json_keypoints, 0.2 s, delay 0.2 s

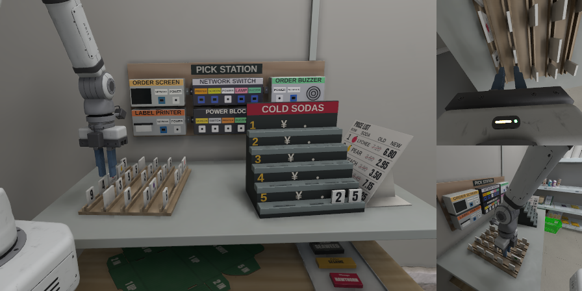R 459 0 86, 0 -1 -100, -2 -100 1, 19. Camera -226 -404 337, 96 15 -24, 15 -99 -1
{"arm": {"points": [459.4, 0.7, 206.1, 459.6, 19.3, 85.9, 458.6, -19.9, 86.2]}}

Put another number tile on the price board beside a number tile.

{"arm": {"points": [475.6, 30.8, 201.4, 473.7, 50.0, 81.4, 476.9, 10.9, 81.5]}}
